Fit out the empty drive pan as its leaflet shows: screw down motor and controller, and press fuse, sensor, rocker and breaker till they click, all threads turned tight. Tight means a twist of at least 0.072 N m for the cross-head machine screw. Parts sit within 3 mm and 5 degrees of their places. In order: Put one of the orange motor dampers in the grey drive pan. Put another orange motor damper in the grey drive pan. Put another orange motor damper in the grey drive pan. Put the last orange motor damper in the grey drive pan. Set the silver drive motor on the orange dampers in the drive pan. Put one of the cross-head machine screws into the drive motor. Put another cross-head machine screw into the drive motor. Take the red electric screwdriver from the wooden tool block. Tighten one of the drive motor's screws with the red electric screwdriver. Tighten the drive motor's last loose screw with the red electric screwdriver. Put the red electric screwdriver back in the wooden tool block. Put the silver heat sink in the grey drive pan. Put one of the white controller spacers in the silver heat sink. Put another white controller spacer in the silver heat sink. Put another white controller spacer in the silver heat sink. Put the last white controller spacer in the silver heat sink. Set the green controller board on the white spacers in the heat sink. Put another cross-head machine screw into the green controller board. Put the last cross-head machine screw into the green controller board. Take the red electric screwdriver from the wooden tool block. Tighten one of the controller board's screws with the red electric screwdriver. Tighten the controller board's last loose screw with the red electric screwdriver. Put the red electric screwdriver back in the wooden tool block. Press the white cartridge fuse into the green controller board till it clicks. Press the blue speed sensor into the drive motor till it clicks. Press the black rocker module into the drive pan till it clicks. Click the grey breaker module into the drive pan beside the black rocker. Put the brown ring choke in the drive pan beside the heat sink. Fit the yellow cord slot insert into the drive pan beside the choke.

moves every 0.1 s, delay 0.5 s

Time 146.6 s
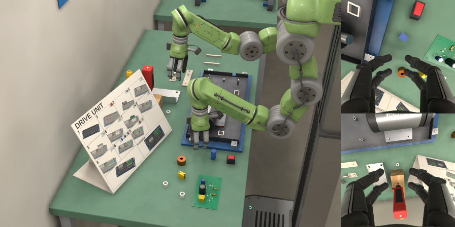C538 R499756658492600497472495404054t519463647i518533646m482533646r482468647e573727662 L523791584499600501516501401027t518522646i518479646m482478646r482522646e595753567

R473495504501499498500
R483498502
R492499500
R498499499500500501500
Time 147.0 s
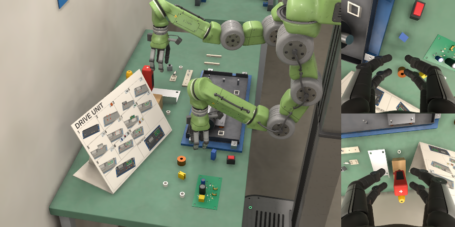C538 R481749664497600499474499403054t519465647i518535647m482535647r482465647e554715664 L523791584499600501516501401027t518522646i518479646m482478646r482522646e595753567

hold
hold
hold
hold
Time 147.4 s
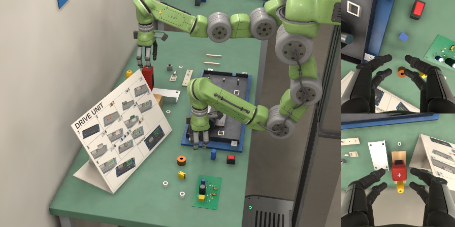C538 R472748665500600500475500403054t519465647i518535647m482535647r482465647e546709664 L523791584499600501516501401027t518522646i518479646m482478646r482522646e595753567

R502508499 Le496505501
R502518498500499500500
R502525499
R501526500
R502528500
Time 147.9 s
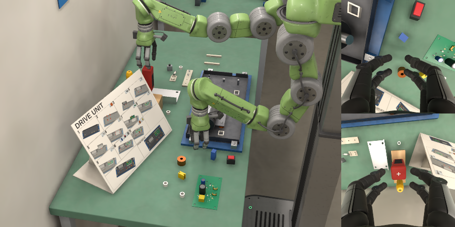C538 R472748665500600500475500403054t519465647i518535647m482535647r482465647e545709664 L523791584499600501516501401027t518522646i518479646m482478646r482522646e595753567

R502526500
R502520500
R502513500
hold
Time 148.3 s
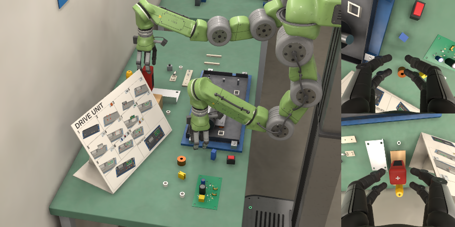C538 R472756664500600500476500403054t519465647i518535647m482535647r482465647e546716664 L523791584499600501516501401027t518522646i518479646m482478646r482522646e595754567

R502501500
hold
hold
Rt500503500i500497500m500497500r500503500
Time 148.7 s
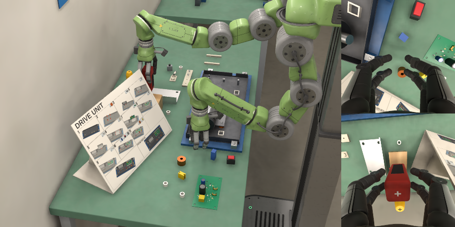C538 R472767664500600500476500403054t519465647i518535647m482535647r482465647e548720664 L523791584499600501516501401027t518522646i518479646m482478646r482522646e595754567

Rt500508500i500492500m500492500r500509500
Rt500512500i500488500m500488500r500512500
Rt500512500i500488500m500488500r500513500
Rt500503499i500495499m500495499r500506498
Rt500516494i500476491m500475491r500524491
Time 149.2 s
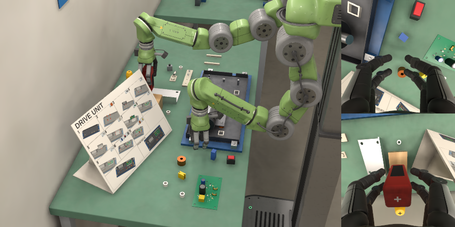C538 R472768664500600500475500403053t519465647i518534647m482534647r482465647e548721664 L523791584499600501516501401027t518522646i518479646m482478646r482522646e595754567

Rt500529486i500458478m500457478r500541478
Rt500535482i500452471m500451471r500548471
R501498500
hold
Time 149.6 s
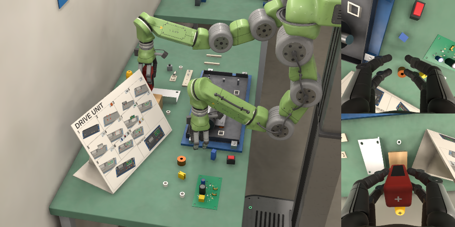C538 R472767664500600500476500403038t519473647i518528648m482528648r482474648e548721664 L523791584499600501516501401027t518522646i518479646m482478646r482522646e595754567

Rt499527488i500460479m500458478r500541479
Rt499522491i500465484m500464483r500535484
hold
hold
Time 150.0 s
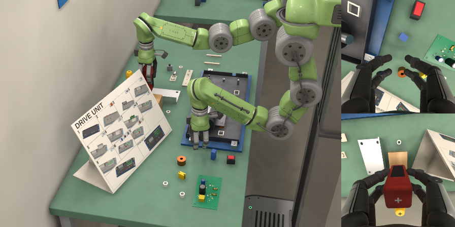C538 R472768664500600500475500403033t519476645i518525646m482526646r482475646e548721664 L523791584499600501516501401027t518522646i518479646m482478646r482522646e595754567

hold
R502497500
hold
R502497500
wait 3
R502492501 L494499497499497499500
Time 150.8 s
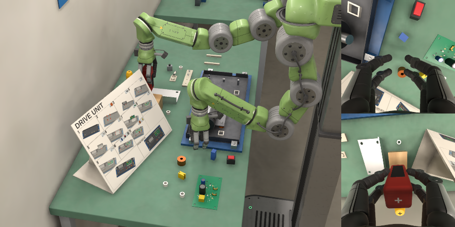C538 R472768664500600500476500403034t519475645i518525646m482526646r482475646e548721664 L523791584499600501516501401027t518522646i518479646m482478646r482522646e595754567

R502485501 L486499493497494498500
R501476500 L480500483497489497500
R501469500t499527488i501461480m501459479r501539480 L477501471497485497500
R502458499t499530486i501457476m501455475r501543476 L482501460499484498500
R506453495500499500500t499533484i501453472m501452471r501547472 L489500453500485500500
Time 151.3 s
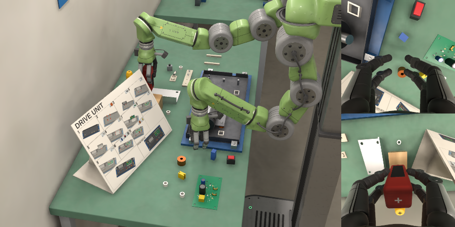C538 R472766664500600500475500403034t519475645i518525646m482526646r482475646e548720664 L521791583500600500519500402027t518522646i518479646m482478646r482522646e593754567

R515462481500495500500 L497498450501487501500
R523476468500492500500 L502497449501488501500
R521488462500492499500i501454473 L505498449501487502500
R514494464500493499500 L506499450500485503500
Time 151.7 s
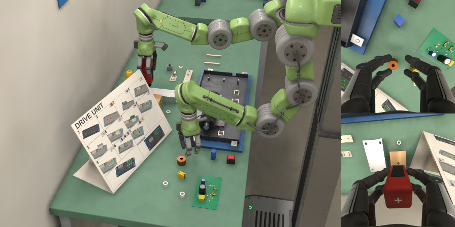C538 R472751664499600500476500403034t519475645i518525646m482526646r482475646e546714664 L512792569505600498539496408027t518522646i518479646m482478646r482522646e583752568

R507498474500495499500 L507501456499486503500
R504500484500497499500 L506502464498488502500
R503500494 L504503476498491501500
L503501486498494501500
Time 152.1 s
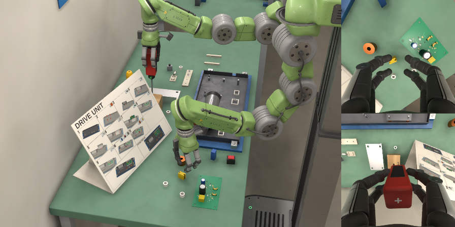C538 R479743653499600500484499401034t519476645i518525646m482526646r482475646e551709659 L512791549504600501554499416027t518522646i518479646m482478646r482522646e582752564

Re504479500 L503500494499497501500e504486501
hold
L502498501
hold
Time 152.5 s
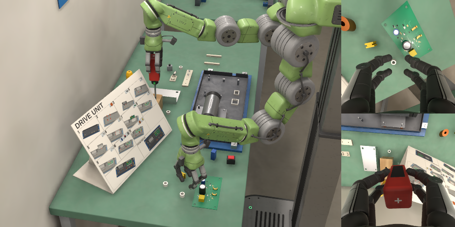C538 R480743644500600500490500401034t519476645i518525646m482526646r482475646e552708655 L514792533501600501569500427027t518522646i518479646m482478646r482522646e581754561

hold
hold
R501499501 L501499501
R501499501 L501499502
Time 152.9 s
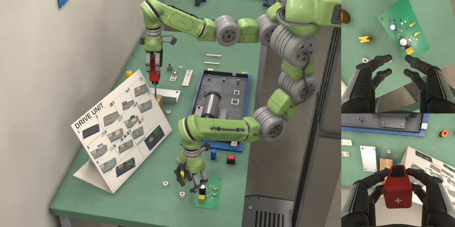C538 R481743645500600500489500401034t519476645i518525646m482526646r482475646e552708655 L514793531500600500571500429027t518522646i518479646m482478646r482522646e583750561

hold
hold
hold
B498498500
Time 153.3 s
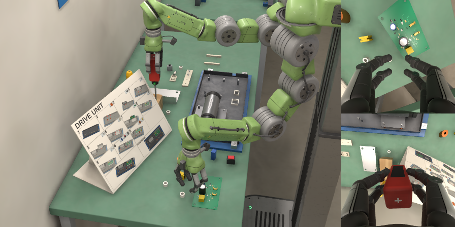C538 R480743644500600500489500401034t519476645i518525646m482526646r482475646e552708655 L514793531500600500571500429027t518522646i518479646m482478646r482522646e583750561

B493491500
B487482501
B480473501
B473465501
B468458501
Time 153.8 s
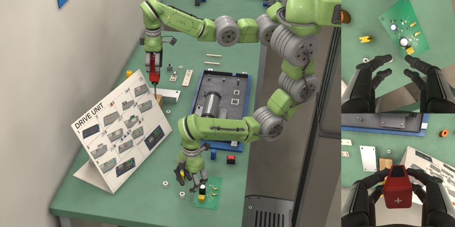C538 R480743644500600500489500401034t519476645i518525646m482526646r482475646e552708655 L514793531500600500571500429027t518522646i518479646m482478646r482522646e583750562

B464453502
B462449502
B460448502
B461449502
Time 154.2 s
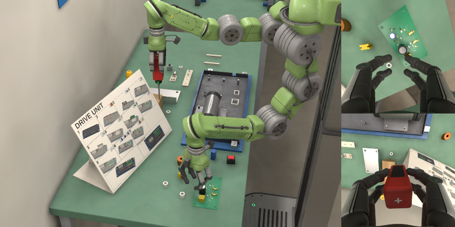C538 R490743653500600500490500401034t519476645i518525646m482526646r482475646e563708664 L524793540500600500571500429027t518522646i518479646m482478646r482522646e594750571

Ri501454473m501452471r501547472 B463451502
L501499500 B466455501
B469460501
Ri501454473m501452471r501547473 B475467501
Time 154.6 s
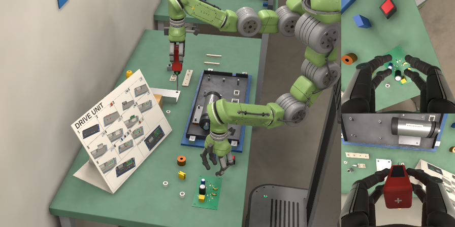C538 R511743670500600500490500400034t519476645i518525646m482526646r482475646e583708681 L546793558500600500571500430027t518522646i518479646m482478646r482522646e614750588

Ri501454473m501452471r501547473 B481475501
Ri501454473m501452471r501547473 B488485500
Ri501454473m501452471r501547473
Ri501454473m501452471r501547473
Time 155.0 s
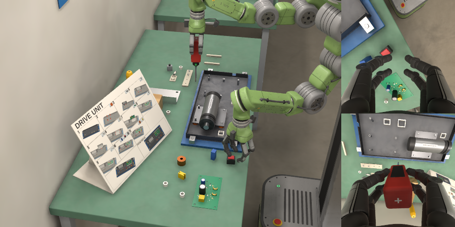C538 R530743687500600500491499400034t519476645i518525646m482526646r482475646e601708697 L565792574500600500572500430027t518522646i518479646m482478646r482522646e633750604

Ri501454473m501452471r501547473
Ri501454473m501452471r501547473
Ri501454473m501452471r501547473
Ri501454473m501452471r501547473
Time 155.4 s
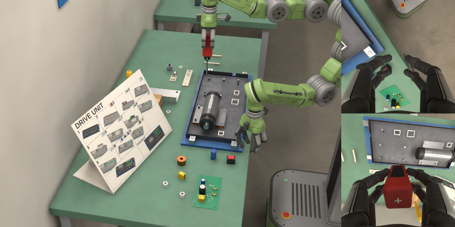C538 R538743693500600499491499400034t519476645i518525646m482526646r482475646e608708703 L573792580499600500572500430027t518522646i518479646m482478646r482522646e640750610

Ri501454473m501452471r501547473
Ri501454473m501452471r501547473
Ri501454473m501452471r501547473
Ri502454473m501452471r502547473
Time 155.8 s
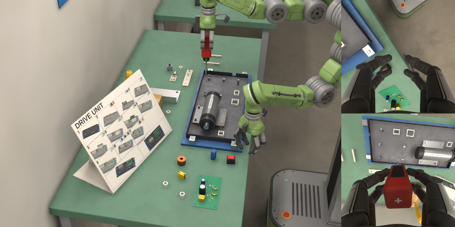C538 R536743691500600500491500400034t519476645i518525646m482526646r482475646e608708703 L571793579500600501572500430027t518522646i518479646m482478646r482522646e640750610

R502498499i502454473m501452471r502547473
R505496494i502454473m502452471r502547473
R509494486501499500500i502454473m502452471r502547473
R512493474501498500500i502454473m502452471r502547473e507490487 Le499501500
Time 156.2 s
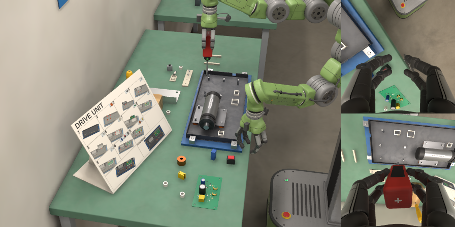C538 R537743692500600500491500400034t519476645i518525646m482526646r482475646e608708703 L572792580500600500572500430027t518522646i518479646m482478646r482522646e640750610

R515493462i502454473m502452471r502547473e509488483 Le498502500
R515494455500499500500i502454473m502452471r502547473e509487480 Le498502499
R515497452i502454473m502452471r502547473e508487479 Le498502499
R514499451500499500500i502454473m502452471r502547473e506489478
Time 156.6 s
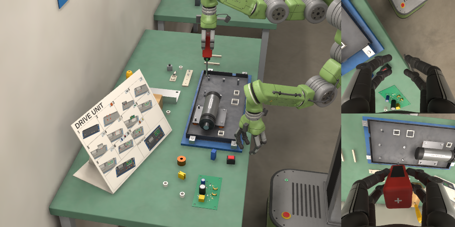C538 R537743690500600500491500400034t519476645i518525646m482526646r482475646e609707701 L572793579500600500572500430027t518522646i518479646m482478646r482522646e640750610

R513502452i502454473m502452471r502547473e503493476
R512506452500500500500i502454472m502452470r502547472e500499475
R510510453500500500500i502454473m502452471r502547473e498503475
R508515454500499500500i502454473m502452470r502547472 Le499497500
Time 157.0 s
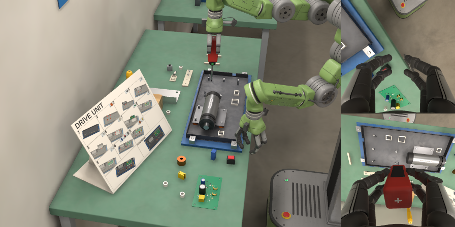C538 R544741670500600501493501400034t519476645i518525646m482526646r482475646e614702693 L572793579500600500572500430027t518522646i518479646m482478646r482522646e640751610

R506519456499498501500i502454473m502452470r502547472
R504521463498498501500i502454473m502452470r502547472
R503521471498498501500i502454473m502452470r502547472
R502514481498499501500i502454473m502452470r502547472
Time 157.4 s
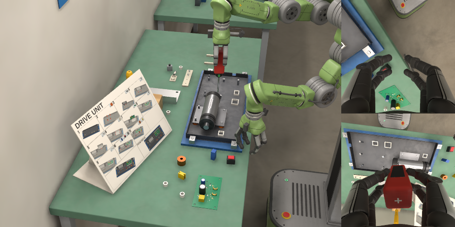C538 R548743651501600502494502400034t519476645i518525646m482526646r482475646e614701682 L572793579500600500572500430027t518522646i518479646m482478646r482522646e640751610

R502508489498499501500i502454473m502452470r502547472
R501503497i502454473m502452470r502547472
Ri502454473m502452470r502547472
R501498501i502454473m502452470r502547472
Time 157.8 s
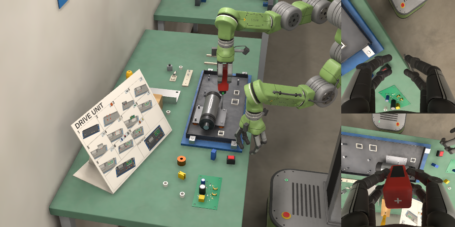C538 R550752633501600502496502400034t519476645i518525646m482526646r482475646e613704673 L572793579500600500572500430027t518522646i518479646m482478646r482522646e640750610

Ri502454473m502452470r502547472
Ri502454473m502452470r502547472
Ri502454473m502452470r502547472
Ri502454473m502452470r502547472
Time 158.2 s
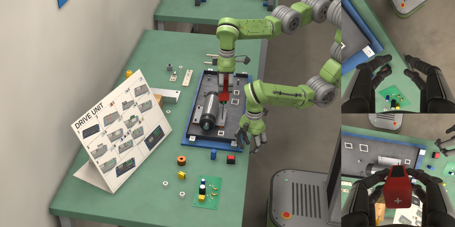C538 R550756628500600501497501400034t519476645i518525646m482526646r482475646e613706672 L572793579500600500572500430027t518522646i518479646m482478646r482522646e640750610

Ri502454473m502452470r502547472
Ri502454473m502452470r502547472
Ri502454473m502452470r502547472
Ri502454473m502452470r502547472
Ri502454473m502452470r502547472
Ri502454473m502452470r502547472
Ri502454473m502452470r502547472
R502498502i502454473m502452470r502547472
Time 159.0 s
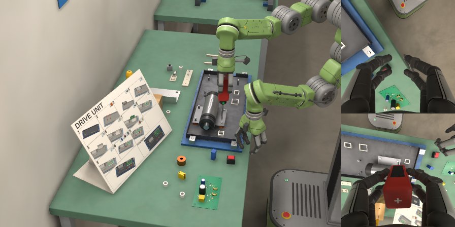C538 R550756628500600500497500400034t519476645i518525646m482526646r482475646e613706672 L572793579500600500572500430027t518522646i518479646m482478646r482522646e640750610

R503497502i502454473m502452470r502547472
Ri502454473m502452470r502547472
Ri502454473m502452470r502547472
Ri502454473m502452470r502547472
Ri502454473m502452470r502547472
Ri502454473m502452470r502547472
Ri502454473m502452470r502547472
Ri502454473m502452470r502547472
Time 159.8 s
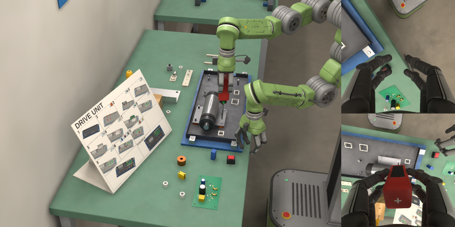C538 R550756628500600500497500400034t519476645i518525646m482526646r482475646e613706672 L572793579500600500572500430027t518522646i518479646m482478646r482522646e640750610

Ri502454473m502452470r502547472
Ri502454473m502452470r502547472
Ri502454473m502452470r502547472
Ri502454473m502452470r502547472
R502500502i503454473m502452470r502547472
R502503502i503454473m502452470r503547472
R502504502i503454473m502452470r503547472
R502504502i503454473m502452470r503547472
R501502502i503454473m502452470r503547472
Ri503454473m503452470r503547472
Ri503454473m503452470r503547472
Ri503454473m503452470r503547472
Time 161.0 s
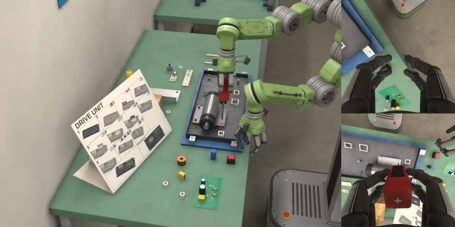C538 R550758628500600500497500400034t519476645i518525646m482526646r482475646e613707672 L572793579500600500572500430027t518522646i518479646m482478646r482522646e640750610

Ri503454473m503452470r503547472
Ri503454473m503452470r503547472
Ri503454473m503452470r503547472
R502500501i503454473m503452470r503547472
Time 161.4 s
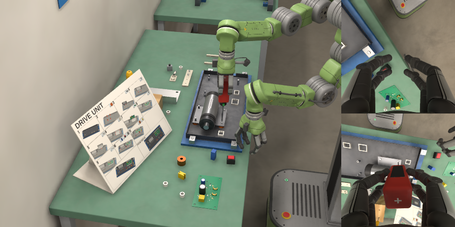C538 R550759629500600500497500400034t519476645i518525646m482526646r482475646e613707672 L572793579500600500572500430027t518522646i518479646m482478646r482522646e640750610

R502503501i503454473m503452470r503547472
R502504501i503454473m503452470r503547472
R502504501i503454473m503452470r503547472
R502506501500501500500i503454473m503452470r503547472
R502507501i503454473m503452470r503547472
Rt498532485i503454474m503452471r503547473
R502507502i503454474m503452471r503547473
Ri503454474m503452471r503547473
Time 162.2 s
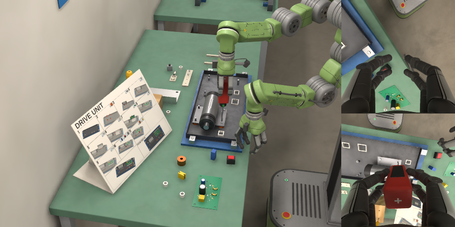C538 R550760629500600500497500400033t519476645i518525646m482526646r482475646e613708672 L572793579500600500572500430027t518522646i518479646m482478646r482522646e640750610

R502508502t499532485i503454474m503452471r503547473
Ri503454474m503452471r503547473
Ri503454474m503452471r503547473
Ri503454474m503452471r503547473
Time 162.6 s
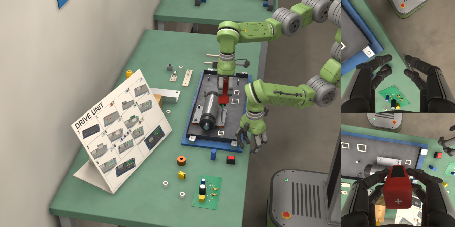C538 R550760629499600500496500400033t518475645i518525645m482526646r482475646e613708672 L572793579500600500572500430027t518522646i518479646m482478646r482522646e640750610

Ri503454474m503452471r503547473
R502507502500501500500i503454474m503452471r503547473
R503508502i503454474m503452471r503547473
Ri503454474m503452471r503547473
